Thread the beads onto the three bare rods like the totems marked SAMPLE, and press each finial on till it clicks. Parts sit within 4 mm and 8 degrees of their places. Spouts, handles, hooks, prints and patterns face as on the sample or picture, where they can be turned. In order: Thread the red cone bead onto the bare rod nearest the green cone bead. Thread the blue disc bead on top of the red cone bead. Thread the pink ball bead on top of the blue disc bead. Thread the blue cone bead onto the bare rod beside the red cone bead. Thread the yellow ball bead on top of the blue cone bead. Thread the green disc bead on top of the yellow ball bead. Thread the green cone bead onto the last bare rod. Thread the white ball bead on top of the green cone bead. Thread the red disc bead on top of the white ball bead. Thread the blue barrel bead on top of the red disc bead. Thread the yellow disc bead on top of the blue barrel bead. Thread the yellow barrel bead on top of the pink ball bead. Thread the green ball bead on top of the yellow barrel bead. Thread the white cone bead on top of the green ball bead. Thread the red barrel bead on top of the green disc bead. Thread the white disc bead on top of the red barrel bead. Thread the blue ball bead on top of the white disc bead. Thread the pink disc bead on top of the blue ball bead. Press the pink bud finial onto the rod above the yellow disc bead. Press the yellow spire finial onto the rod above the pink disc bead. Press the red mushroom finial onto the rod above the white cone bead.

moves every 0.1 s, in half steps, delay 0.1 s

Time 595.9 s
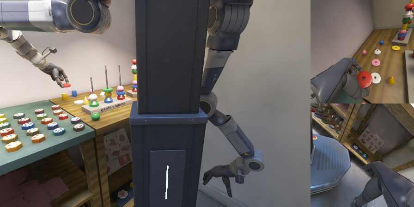C518 R573656398500600500420500560096t515488623i521606624m504606625r487607622l472604602e548552401 L368551477537593502506500400032t515485624i515421625m506455563r490458556l478459551e374481381

hold
hold
L516488495
L530478490500502500500
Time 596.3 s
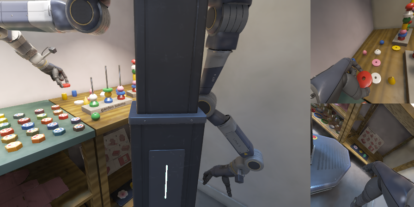C518 R573656398500600500420500560096t515488623i521606624m504606625r487607622l472604602e548552401 L368550477537593502506500400032t515485624i515421625m506455563r490458556l478459551e374481380

L548458485500508500500
L564442482500516500500t502482497r500499500l500499499e503460478
L577434480500526500500e504454487
L582434479500532500500e504458493
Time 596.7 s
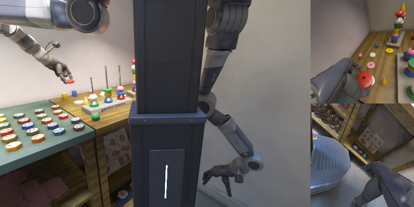C518 R573656398500600500420500560096t515488623i521606624m504606625r487607622l472604602e548552401 L377543474537593500499500400032t515485624i515421625m506455563r490458556l478459551e374474376

L585442476500536500500e504470493
L582450471500536500500e504476495
L580462464501534498500e504486489
L577474461501532498500e503490490
